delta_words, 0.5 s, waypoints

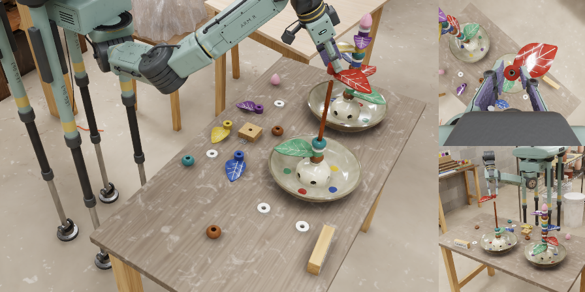R 282 587 967, 49 87 7, 15 0 -99, 31. Base. Camera 998, 0 67 74, 100 0 0

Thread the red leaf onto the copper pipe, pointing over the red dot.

R down 25 away 1 close 9 B501500500
